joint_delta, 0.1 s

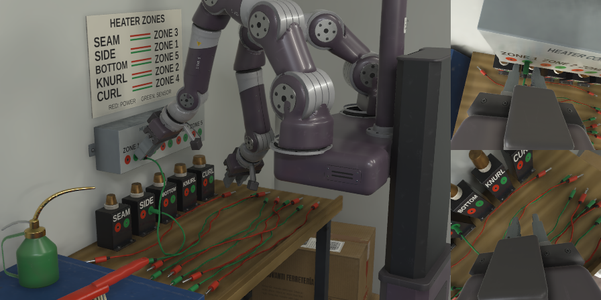R joints -34 47 33 110 59 -49 12, 418 -121 122, 59 -38 -71, -54 -84 -1, 28. L joints -15 28 28 105 27 -26 -13, 551 106 243, 69 2 -73, 3 -100 -1, 28. Torso joints 869. Base. Camera -485 1351 680, 52 -82 -26, -85 -53 -1

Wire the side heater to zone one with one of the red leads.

R537510501488513502511500 L490457510546513484507500 B500500500
